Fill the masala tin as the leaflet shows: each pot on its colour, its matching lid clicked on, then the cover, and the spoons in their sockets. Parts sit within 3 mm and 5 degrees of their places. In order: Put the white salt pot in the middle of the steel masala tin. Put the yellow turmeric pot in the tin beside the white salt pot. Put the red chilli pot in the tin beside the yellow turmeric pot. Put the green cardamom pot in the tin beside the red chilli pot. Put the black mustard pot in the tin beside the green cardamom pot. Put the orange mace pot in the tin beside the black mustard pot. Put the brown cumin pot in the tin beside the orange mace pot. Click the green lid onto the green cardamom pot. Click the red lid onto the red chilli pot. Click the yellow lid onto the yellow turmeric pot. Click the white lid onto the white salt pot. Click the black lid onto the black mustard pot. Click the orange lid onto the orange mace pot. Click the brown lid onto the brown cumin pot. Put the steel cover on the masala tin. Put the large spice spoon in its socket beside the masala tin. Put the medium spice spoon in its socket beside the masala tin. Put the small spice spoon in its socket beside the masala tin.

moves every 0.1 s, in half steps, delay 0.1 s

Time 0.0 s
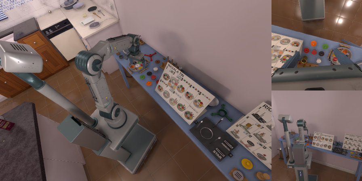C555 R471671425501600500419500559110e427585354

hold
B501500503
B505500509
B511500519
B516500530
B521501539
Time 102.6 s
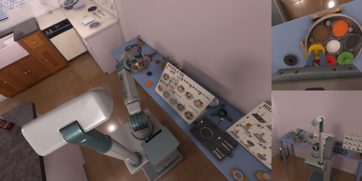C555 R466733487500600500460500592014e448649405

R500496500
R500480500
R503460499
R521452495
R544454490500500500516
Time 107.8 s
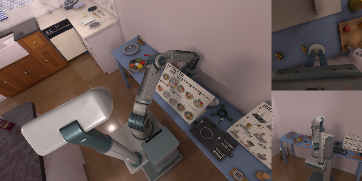C555 R576727428500600500460500592014e505634392

R502408467
R503416461
R504438450
R503460443
R505484448
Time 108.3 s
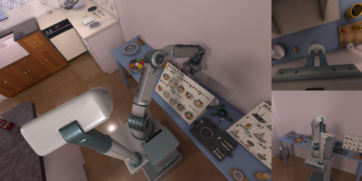C555 R576707417500600500460500592014e501619383

R503500461
R501506480
hold
R500500500
hold
hold
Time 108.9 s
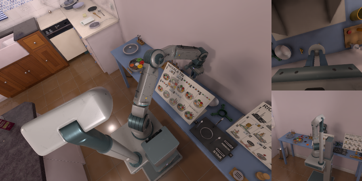C555 R577706410500600500460500592014e501615380

B502500500
B508500500
B515500500
B521500500
B527500500
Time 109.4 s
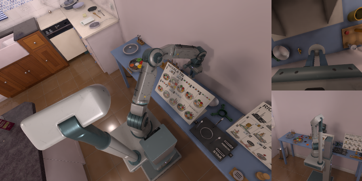C555 R575706413500600500460500592014e499615382

B532500500
B538500500
B543500500
B548500500
B552500500
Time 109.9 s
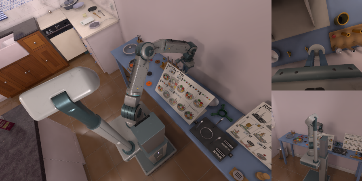C555 R564706430500600500460500592014e489615397

B557500501
B561500501
B564500500
B567500500
B569500500
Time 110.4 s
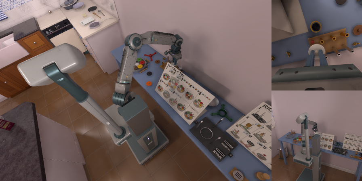C555 R546706456500600500460500592014e472615423

B571500500
B573500500
B575500500
B575500500
B574500500
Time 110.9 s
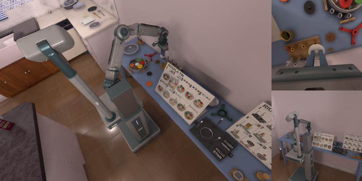C555 R524706489500600500460500592014e450615455

B574500500
B573500500
B572500500
B569500501
B567500501
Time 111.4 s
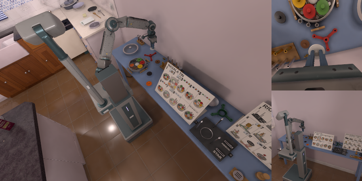C555 R502706522500600500460500592014e428615488

B564500500
B561500500
B557500500
B552500500
B548500500
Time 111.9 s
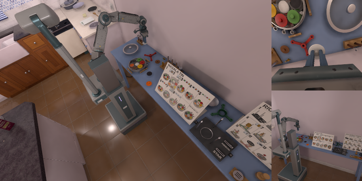C555 R484706549500600500460500592014e409615517

B543500500
B538500500
B532500500
B527500500
B521500500
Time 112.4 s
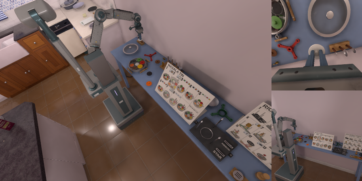C555 R472706567500600500460500592014e397615535

B515500500
B508500500
hold
hold
hold
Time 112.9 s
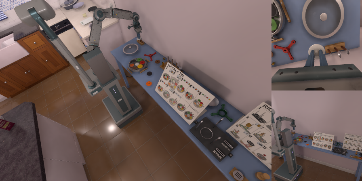C555 R469706571500600500460500592014e393615541

hold
R496504482
R494510460
R490516434
R488520416
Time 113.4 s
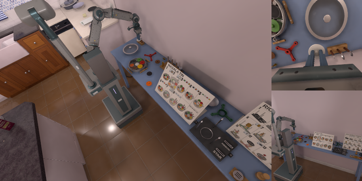C555 R468708565500600500460500591014e392614539

R485524406
R486526399
R485526397
R484526398
R484526398
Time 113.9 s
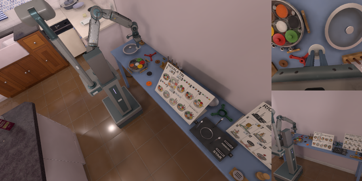C555 R464715539500600500460500591014e393606530

R484526398
R485526397
R484526398
R485526406
R487524414
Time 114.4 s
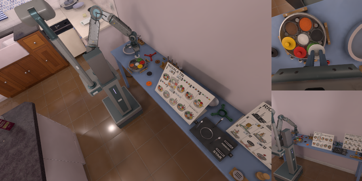C555 R460722512500600500460500591014e397602519

R490518434
R493510453
R494504477
R498502492
hold
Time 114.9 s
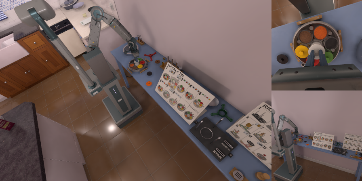C555 R458725499500600500460500591014e402601513

R502500501
R502502501
R500512500
R498524499
R499530497
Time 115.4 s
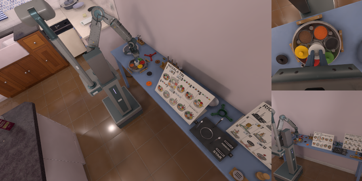C555 R458727499500600500460500591014e403601513

R499528497
R498524499
R500524500
R500524500e516514509
R497530501
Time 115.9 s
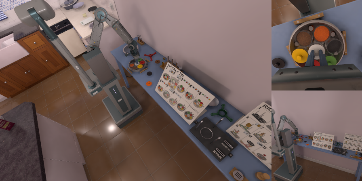C555 R458733498500600500460500592014e407604514

R497530501
hold
hold
R499514502
R499502502
R497500501
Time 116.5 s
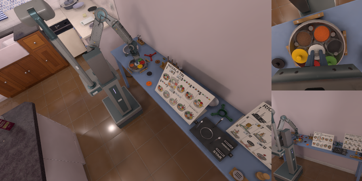C555 R458733499500600500460500591014e407605514

R498500499500500500510
R498500499500500500504
R500496500
R500478500
R503460499
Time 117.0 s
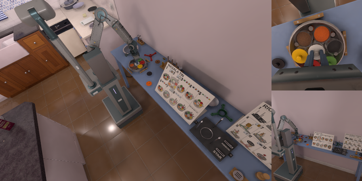C555 R458733498500600500460500591018e407604514

R510456490
R521462477500500500516
R539476457
R555488441
R565500430
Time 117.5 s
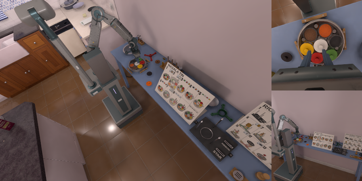C555 R462723493500600500459500591034e404601511

R568510425
R566520424
R566528429
R559532436
R551534443
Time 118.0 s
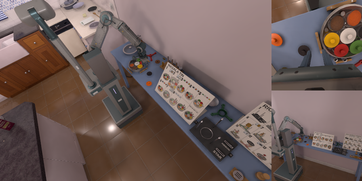C555 R480727474500600500460500591034e421610504

R537528456
R527520471e529528488
R514510487
hold
hold
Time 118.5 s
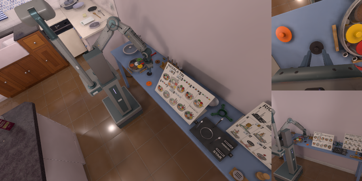C555 R489733464500600500460500591034e431618499

hold
R500500500
hold
R500510500502500501496
R500526500
R498536499500500500500
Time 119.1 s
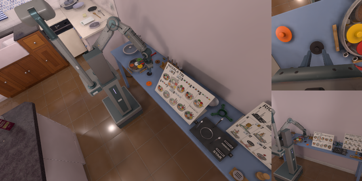C555 R489734464500600500460500591034e431619498

R498536499
R498526499
R500512500
hold
hold
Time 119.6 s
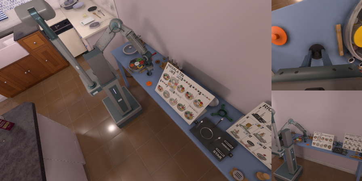C555 R489741464500600500460500591030e434623498

R500500500500500500476
hold
hold
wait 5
R499500502
hold
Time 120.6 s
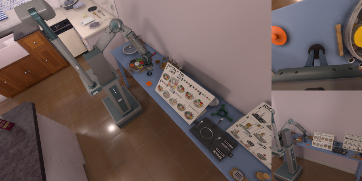C555 R489741464500600500460500591014e434623498

hold
hold
R496482503
R491466509
R478452524
R467446541
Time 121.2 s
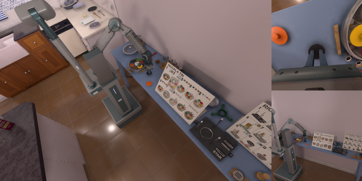C555 R488738465500600500459500591014e432620498

R455444555
R448450563
R443460569
R438472573
R437486575
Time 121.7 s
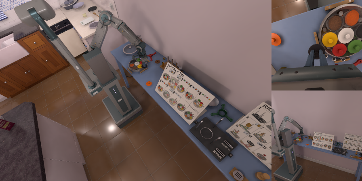C555 R476724479500600500460500591014e416607506

R437496575e443478535
R436504577e445482534
R437506575
R443510569
R449514561
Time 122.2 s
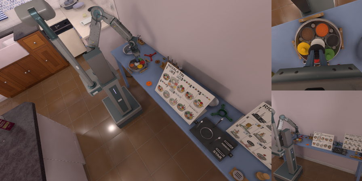C555 R459723500500600500460500592014e400600514

R461514547
R471510532
R486504517
hold
hold
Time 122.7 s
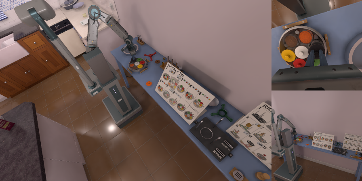C555 R449726511500600500460500591014e394599518

hold
R499516497
R499530497
R501536498
R500532500
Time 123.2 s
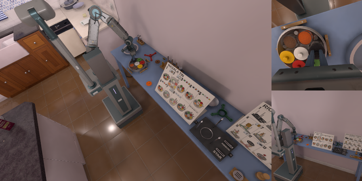C555 R449730511500600500460500591014e397601518

R498530499
R500528500
R498528499
hold
R497528501
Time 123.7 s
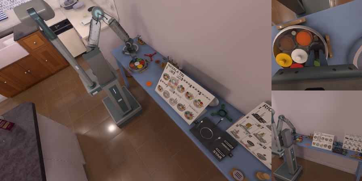C555 R450733511500600501460499591014e400603519

hold
R497526501
R497514501
R497502501
R497500501
R498500499499500502510
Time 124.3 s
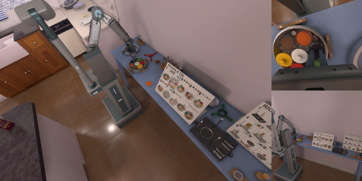C555 R450733511500600501460500591014e399603519

R500500500499500502504
R502498501
R500482500
R501464498
R507458483
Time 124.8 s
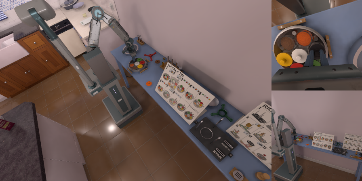C555 R450732511499600500460500591018e399602519

R516464466500500500515
R530478439
R539492419
R543500407
R545504404
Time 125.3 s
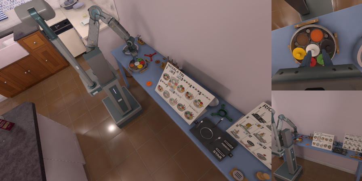C555 R455724499500600500460500591033e399599512

R543504403
R545504404
R545506404
R546508402e554526463
R546510402e555530461
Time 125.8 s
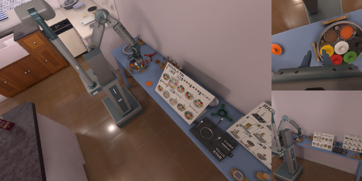C555 R467725473499600500460500591033e413604502

R545510404e553532456
R544514406e552534450
R544518406e551538448
R541522411e548542449
R536522420e543540453
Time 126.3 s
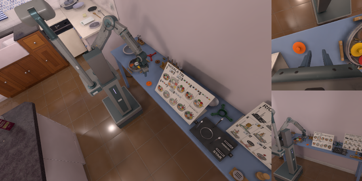C555 R479729447499600500460500591033e428613489

R529520438e532534462
R520514459e521524473
R510508481e509512487
R504502493e503502495
R500500500
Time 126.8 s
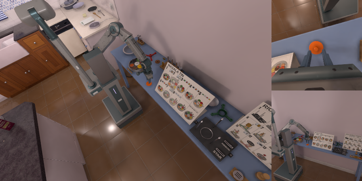C555 R486733432499600500460500592033e436621480

hold
R499502502501500498497
R500518500
R498534499
R499538497
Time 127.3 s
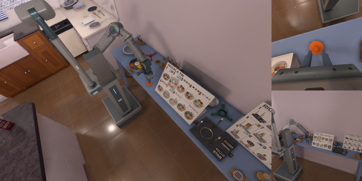C555 R486735432500600500460500591030e436621480

R497530496
R498518499
hold
hold
R500498500500500500476
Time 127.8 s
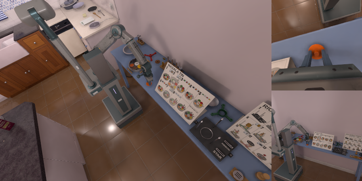C555 R486741432500600500460500591030e439625478

hold
hold
hold
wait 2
R496482503
R493462510
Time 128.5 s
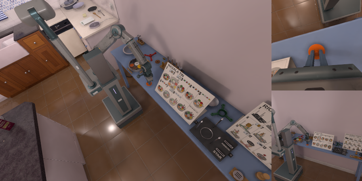C555 R486741432500600500460500591014e439624478

R482444529
R469440549
R457444568
R449454579e440448556
R444466583
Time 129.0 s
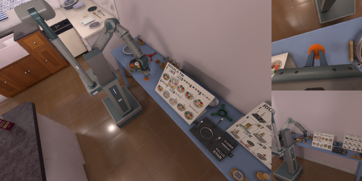C555 R479728441501600500460500591014e428612486

R444478588
R443488590
R441492589499500502500
R441494589
R443498590
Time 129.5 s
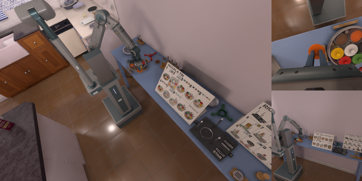C555 R464722465500600500460500592014e411601498

R443504590
R443508590
R445514582
R451518574
R463516557
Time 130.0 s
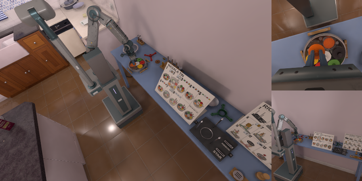C555 R449724489500600500460500591014e397596506

R474510540
R487506520
R496502507
hold
hold
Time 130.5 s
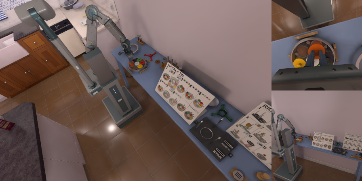C555 R443726498500600500460500591014e394596509

R501516498
R499530497
R499536497
R498532499
R500530500
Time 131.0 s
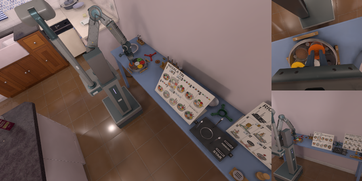C555 R443732498500600500460500591014e398598510

R500528500
R500530500
hold
hold
R499514502
R499502502
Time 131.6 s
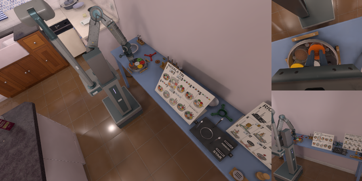C555 R443733498500600501460500592015e401599510

R499500502
R500500500500500500510
R498500499500500500503
R498496499
R500478500
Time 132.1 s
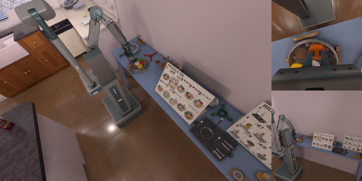C555 R443733498500600500460500592018e400599510

R504460502
R515460501
R533470502500500500516
R561482505
R584492509e539530528
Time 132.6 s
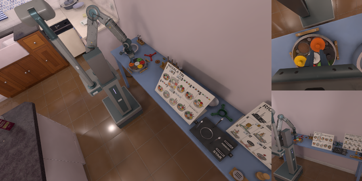C555 R448725498500600500460500591031e395596509

R597500509
R602504509
R603504507
R603506507
R602510509
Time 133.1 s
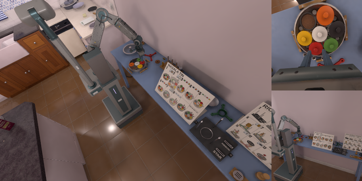C555 R474725500500600500460500592033e409607516

R602512509
R603516507
R600522508
R591526508
R582524508
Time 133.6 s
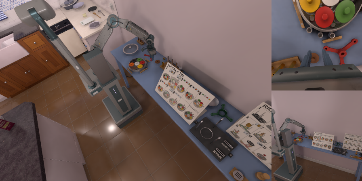C555 R501729502499600500460500592033e426623517

R563520505
R544514503
R521506502
hold
R500500500
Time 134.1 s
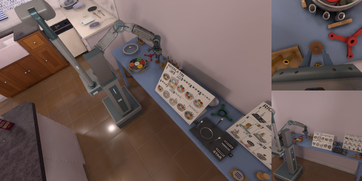C555 R514733503500600500460500592033e436635515

hold
R500504500500500500496
R501518498
R501532498
R501538498
R500532500
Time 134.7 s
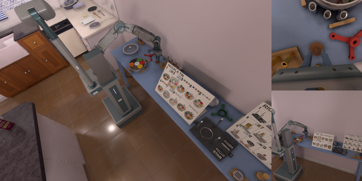C555 R514737503500600500460500592029e437637515

R500518500
hold
hold
R498500499500500500477
hold
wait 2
